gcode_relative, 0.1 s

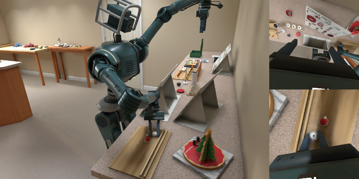R 339 -211 903, 20 -47 -86, -92 -40 0, 29. L 490 260 1408, 0 0 -100, 0 -100 0, 110. Base. Camera 617 -1005 1522, -40 83 -39, 90 42 -4

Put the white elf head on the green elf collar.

T1 G91 G1 X0.6 Y0.4 Z4.4 A0.0 B0.2 C0.2 S26.8
